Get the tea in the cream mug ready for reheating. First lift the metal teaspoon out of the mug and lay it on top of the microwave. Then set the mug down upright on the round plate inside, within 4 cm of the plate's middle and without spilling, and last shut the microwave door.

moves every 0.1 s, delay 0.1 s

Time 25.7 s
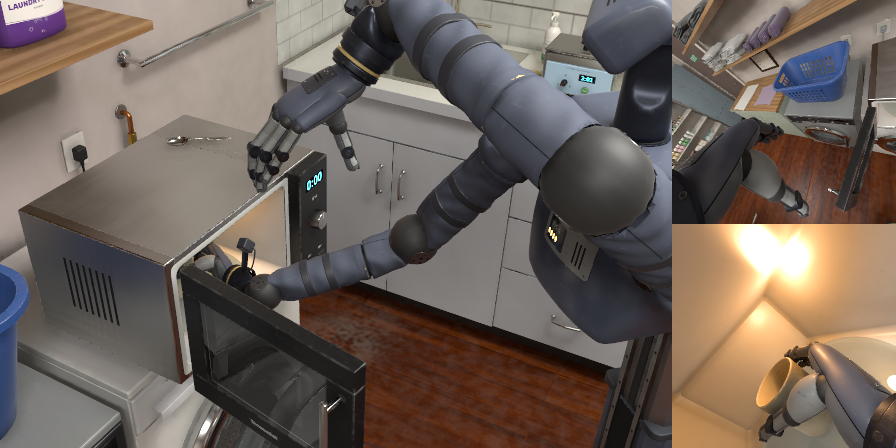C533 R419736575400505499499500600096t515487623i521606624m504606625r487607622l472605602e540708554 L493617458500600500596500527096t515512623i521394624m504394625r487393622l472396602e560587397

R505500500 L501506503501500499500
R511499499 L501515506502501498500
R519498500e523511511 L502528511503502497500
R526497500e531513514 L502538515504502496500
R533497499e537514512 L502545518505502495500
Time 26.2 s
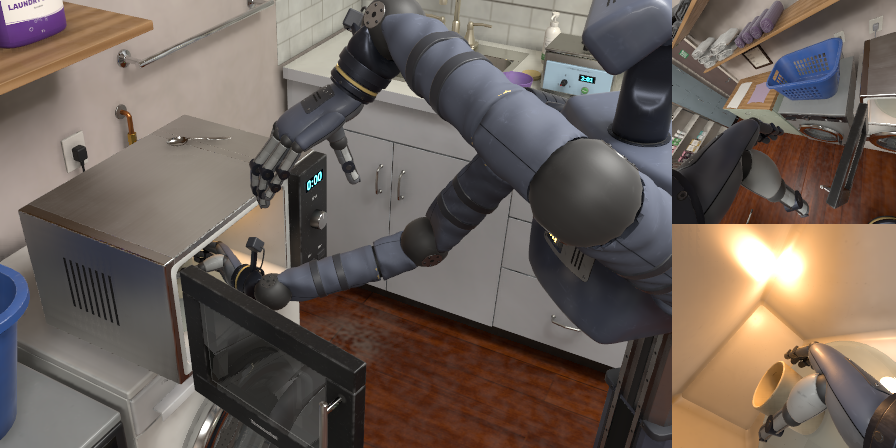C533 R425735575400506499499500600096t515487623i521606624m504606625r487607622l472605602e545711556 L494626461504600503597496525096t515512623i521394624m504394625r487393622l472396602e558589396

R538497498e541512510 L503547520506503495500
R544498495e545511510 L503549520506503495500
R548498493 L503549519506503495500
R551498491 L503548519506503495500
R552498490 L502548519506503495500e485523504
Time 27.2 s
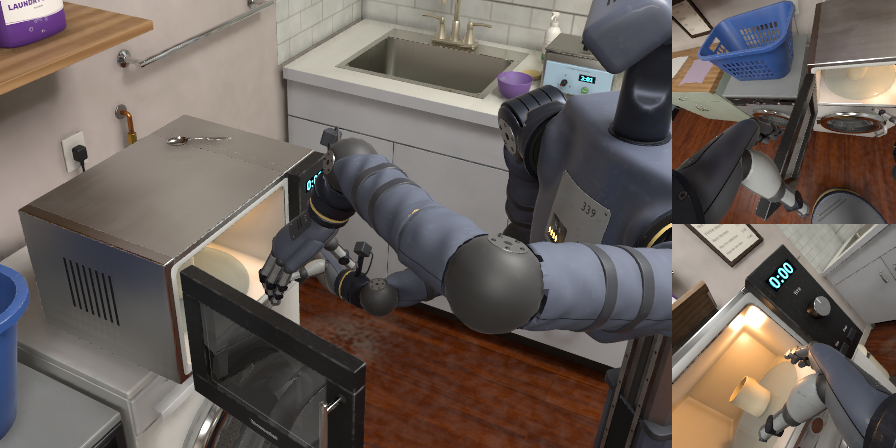C533 R477733568400506499499500600096t515487623i521606624m504606625r487607622l472605602e595717565 L492676480527593524595471509096t515512623i521394624m504394625r487393622l472396602e541616398

R552501498 L462517479509504492500
R553503503 L476526486506503495500e496523500
R553504507 L493537497
R552505511e536473514 L502532503
R551505514 L503521503
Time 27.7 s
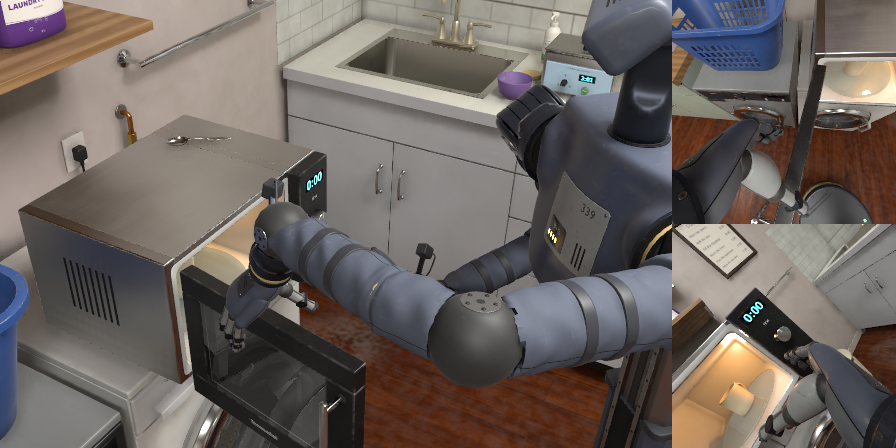C533 R506734570400506499499500600096t515487623i521606624m504606625r487607622l472605602e620707570 L480691474538587533592460500096t515512623i521394624m504394625r487393622l472396602e538632397

R548506514 L501510501
R544506512
R533504509
R521502506
R510501503 L500500500
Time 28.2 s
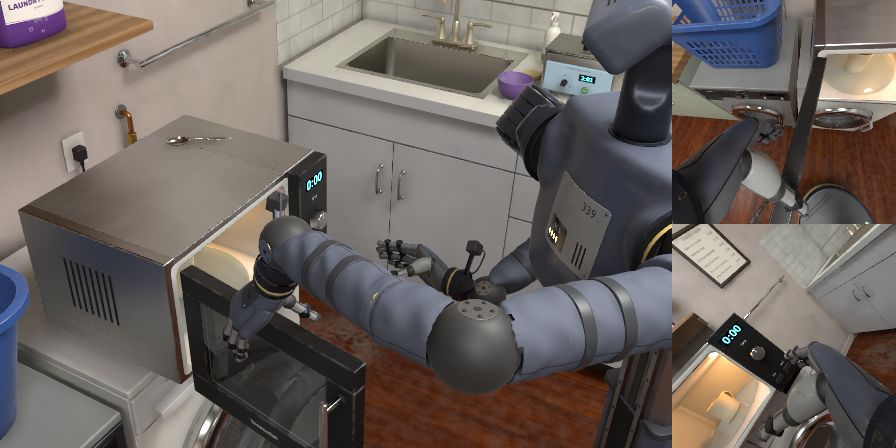C533 R528737576400505499499500600096t515487623i521606624m504606625r487607622l472605602e635693575 L481695475537587533592461500096t515512623i521394624m504394625r487393622l472396602e538635397

hold
hold
hold
R500500500
L500500500
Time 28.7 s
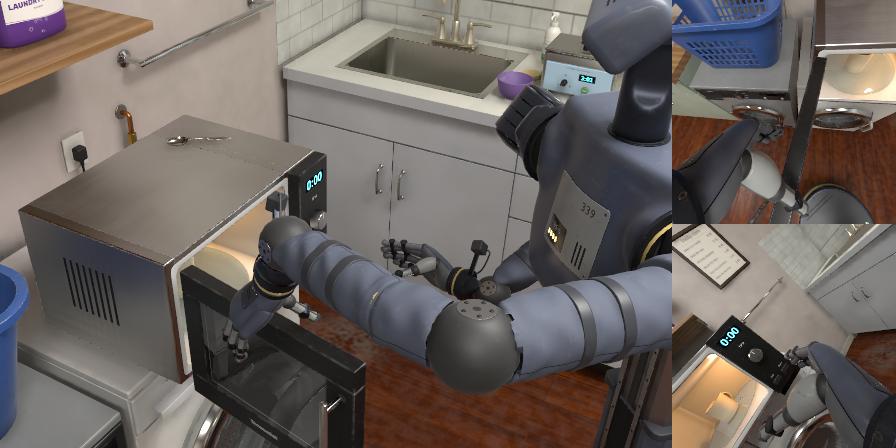C533 R530737577400505499499500600096t515487623i521606624m504606625r487607622l472605602e636692575 L481695475537587533592461500096t515512623i521394624m504394625r487393622l472396602e538635397

L501500502
L504500504501499500500
L509500509503499500500
R500500500 L514500515504499500500
L518500521507497501500
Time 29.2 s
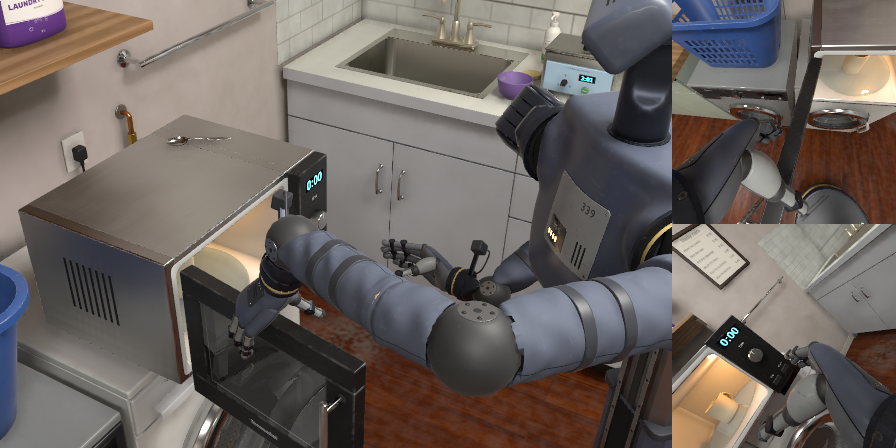C533 R530737577400505499499500600096t515487623i521606624m504606625r487607622l472605602e636692575 L483695478537586535592461500096t515512623i521394624m504394625r487393622l472396602e538635397

L521501525511496501500
L523501531514496500500
L521501534516495500500i502502501
L518502535516495501500e500513500
L514502536516495501500i500501500
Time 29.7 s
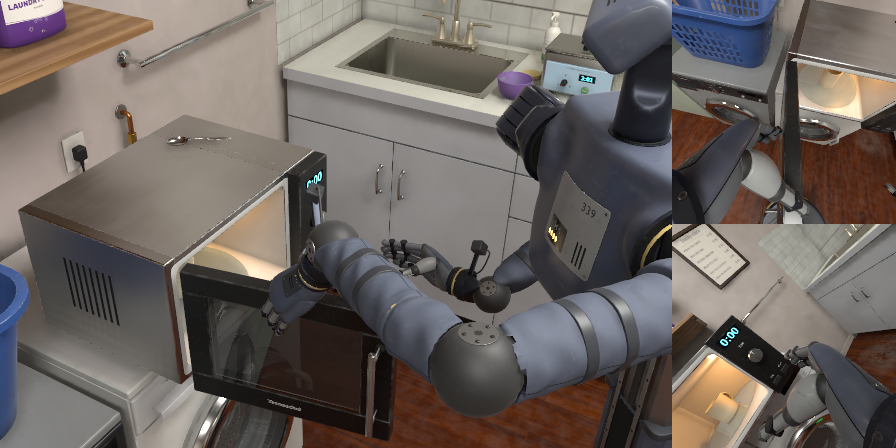C533 R530737577400505499499500600096t515487623i521606624m504606625r487607622l472605602e636692575 L494695494531576557593462499096t515512623i521394624m504394625r487393622l472396602e539640395

L509502537516495500500
L505502538516495500500
L501503538516495501500
L498503538516495501500e498529519
L494502536515495500500e499528521
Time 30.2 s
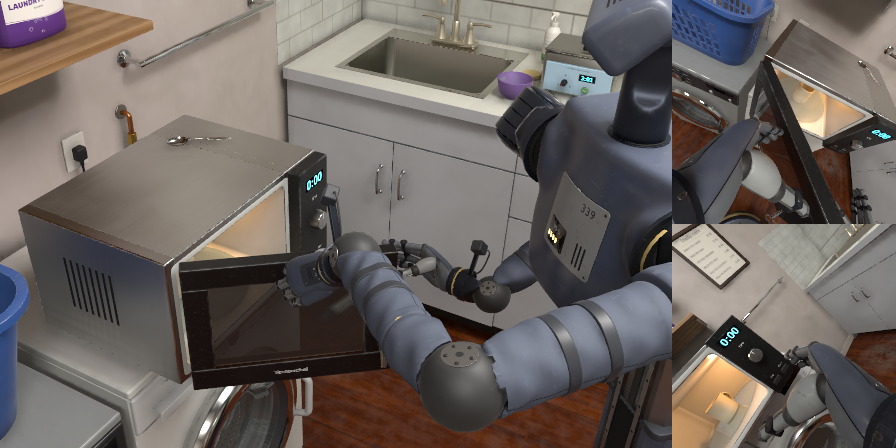C533 R530737577400505499499500600096t515487623i521606624m504606625r487607622l472605602e636692576 L496696515524556579593464497096t515512623i521394624m504394625r487393622l472396602e537652400

L491502532513495500500e500528522
L489503528512496500500e502528522
L487503526512496500500e503526522
L486503523511496501500e504523521
L486502521510496501500e504520521
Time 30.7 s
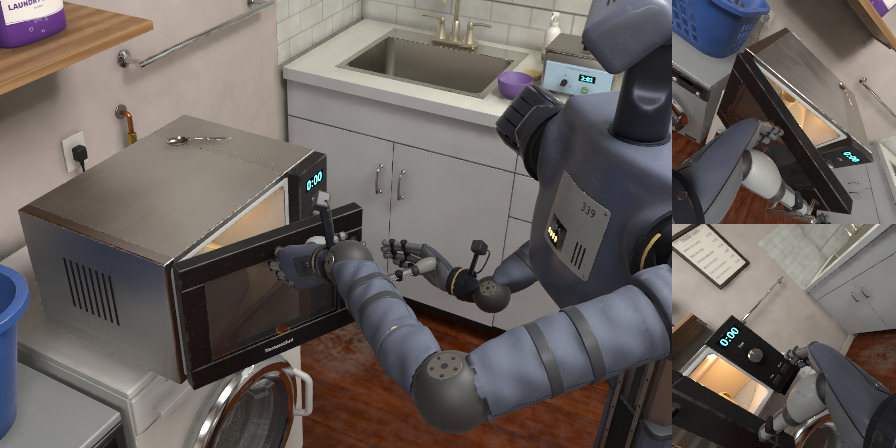C533 R530737577400505499499500600096t515487623i521606624m504606625r487607622l472605602e636692575 L490696533518535592594465495096t515512623i521395624m504394625r487393622l472396602e537666412

L486502518510497500500
L486502516509497500500
L485501514508497500500
L486501513507497500500
L487502511507498500500
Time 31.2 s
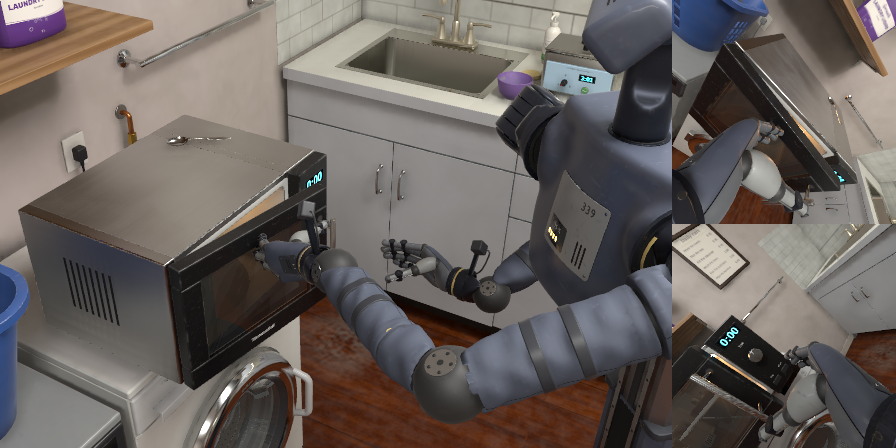C533 R530737577400505499499500600096t515487623i521606624m504606625r487607622l472605602e636692575 L482697542513519597594467494096t515512623i521395624m504394625r487393622l472396602e539674423

L488502510506498500500
L489501508505498500500
L491501507504498500500
L492500505503499500500
L495500503
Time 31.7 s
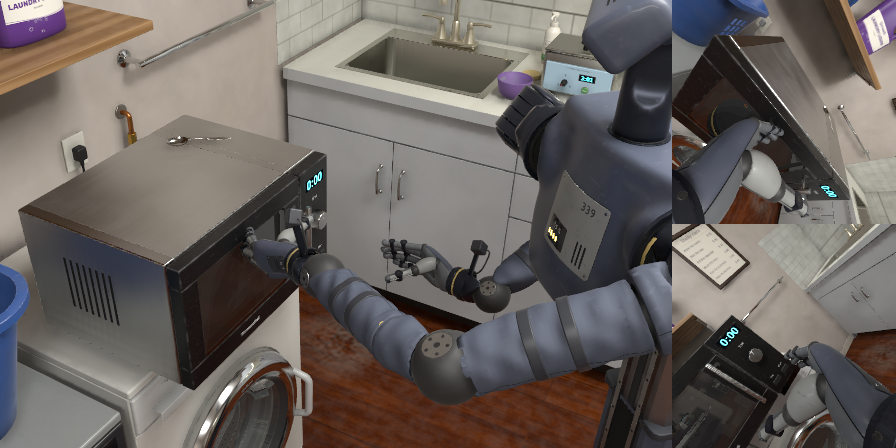C533 R530737577400505499499500600096t515487623i521606624m504606625r487607622l472605602e636692575 L476697547510509599594467494096t515512623i521395624m504394625r487393622l472396602e539674431

L496499501501499500500
L498500501i502496499
Li502495499
Li503494498
Li503493498
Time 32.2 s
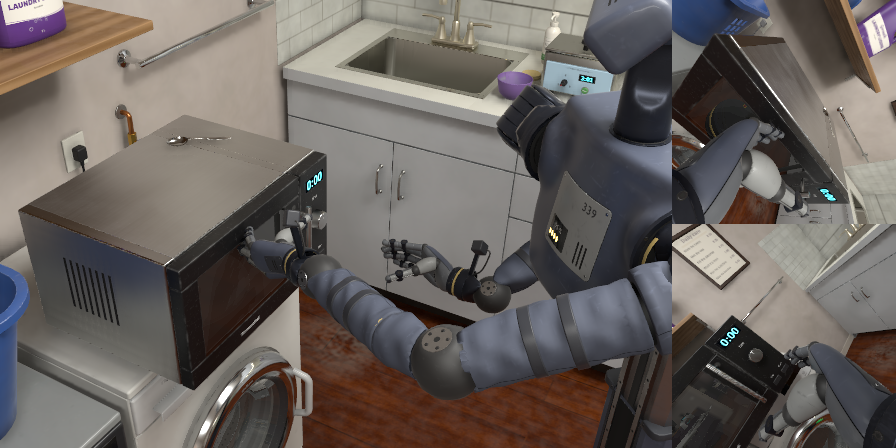C533 R530737577400505499499500600096t515487623i521606624m504606625r487607622l472605602e636692575 L475697547509508599594467494096t515512623i519399626m504394625r487393622l472396602e539674433

L502499499i503492497
L507498496i503490496
L516495489
L526490481i500497499e514527471
L527482473i499499500e509513463
